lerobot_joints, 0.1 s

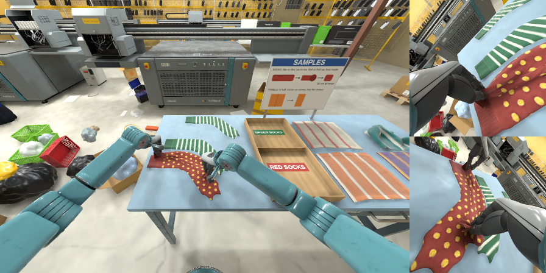R joints 44 17 -54 97 26 -71 24, 500 -16 854, 0 1 -100, 84 55 0, 0, tips 16 39 126, 22 53 126, 5 50 125. L joints 47 28 -40 80 26 -66 31, 617 236 854, 1 0 -100, -100 0 -1, 0, tips 14 -36 125, 22 -49 125, 6 -50 125. Torso joints 321. Base. Head 0 42. Camera 147 0 1384, 74 0 -67, 0 -100 0
{"right_j1.pos": 44.2, "right_j2.pos": 17.0, "right_j3.pos": -54.3, "right_j4.pos": 97.2, "right_j5.pos": 26.2, "right_j6.pos": -70.9, "right_j7.pos": 24.4, "right_grip.pos": 0, "right_thumb_x.pos": 15.9, "right_thumb_y.pos": 39.1, "right_thumb_z.pos": 126.1, "right_index_x.pos": 22.0, "right_index_y.pos": 52.7, "right_index_z.pos": 126.4, "right_middle_x.pos": 4.7, "right_middle_y.pos": 49.8, "right_middle_z.pos": 125.3, "left_j1.pos": 47.5, "left_j2.pos": 28.2, "left_j3.pos": -40.1, "left_j4.pos": 79.7, "left_j5.pos": 26.2, "left_j6.pos": -65.8, "left_j7.pos": 31.3, "left_grip.pos": 0, "left_thumb_x.pos": 14.3, "left_thumb_y.pos": -35.8, "left_thumb_z.pos": 125.3, "left_index_x.pos": 21.6, "left_index_y.pos": -49.3, "left_index_z.pos": 125.4, "left_middle_x.pos": 5.7, "left_middle_y.pos": -50.0, "left_middle_z.pos": 124.9, "t1.pos": 321.5, "forward.pos": 0.0, "left.pos": 0.0, "turn_left.pos": 0.0, "pan.pos": -0.1, "tilt.pos": 42.1}

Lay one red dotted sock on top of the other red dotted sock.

{"right_j1.pos": 42.4, "right_j2.pos": 16.8, "right_j3.pos": -55.3, "right_j4.pos": 99.3, "right_j5.pos": 23.9, "right_j6.pos": -71.6, "right_j7.pos": 26.1, "right_grip.pos": 0, "right_thumb_x.pos": 20.0, "right_thumb_y.pos": 80.9, "right_thumb_z.pos": 104.9, "right_index_x.pos": 17.8, "right_index_y.pos": 24.9, "right_index_z.pos": 112.4, "right_middle_x.pos": 5.1, "right_middle_y.pos": 37.6, "right_middle_z.pos": 118.1, "left_j1.pos": 44.4, "left_j2.pos": 30.5, "left_j3.pos": -39.5, "left_j4.pos": 83.8, "left_j5.pos": 26.0, "left_j6.pos": -66.0, "left_j7.pos": 32.4, "left_grip.pos": 0, "left_thumb_x.pos": 20.4, "left_thumb_y.pos": -76.4, "left_thumb_z.pos": 104.4, "left_index_x.pos": 17.9, "left_index_y.pos": -24.6, "left_index_z.pos": 112.1, "left_middle_x.pos": 5.0, "left_middle_y.pos": -39.3, "left_middle_z.pos": 119.1, "t1.pos": 321.5, "forward.pos": 0.0, "left.pos": 0.0, "turn_left.pos": 0.0, "pan.pos": 0.0, "tilt.pos": 42.0}
